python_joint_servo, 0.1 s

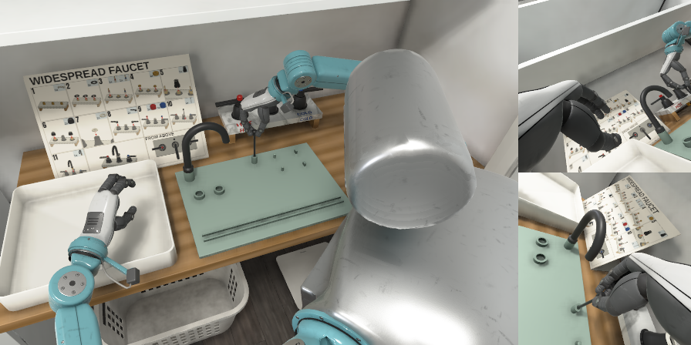R joints 93 65 -69 118 70 -74 40, 527 -264 126, 0 0 -100, 97 24 0, 6, tips 16 36 124, 21 56 125, 4 57 126. L joints 48 42 -34 98 126 -29 -57, 588 109 148, 35 -78 -52, -37 39 -84, 40, tips 15 -19 124, 21 -75 125, 4 -74 125. Torso joints 231. Base. Camera 81 375 709, 40 -60 -69, -82 -57 2
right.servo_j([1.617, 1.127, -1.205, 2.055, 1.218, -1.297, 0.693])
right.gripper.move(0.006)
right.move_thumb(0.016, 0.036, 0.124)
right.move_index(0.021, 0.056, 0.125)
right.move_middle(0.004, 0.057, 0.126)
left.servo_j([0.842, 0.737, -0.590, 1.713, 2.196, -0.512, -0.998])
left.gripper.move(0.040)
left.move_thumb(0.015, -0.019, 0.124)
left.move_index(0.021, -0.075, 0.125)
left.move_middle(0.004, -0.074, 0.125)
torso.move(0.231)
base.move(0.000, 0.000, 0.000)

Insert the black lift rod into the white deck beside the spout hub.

right.servo_j([1.621, 1.126, -1.202, 2.053, 1.223, -1.303, 0.692])
right.gripper.move(0.000)
right.move_thumb(0.017, 0.047, 0.120)
right.move_index(0.020, 0.050, 0.122)
right.move_middle(0.004, 0.052, 0.123)
left.move_thumb(0.014, -0.019, 0.124)
left.move_middle(0.004, -0.075, 0.125)
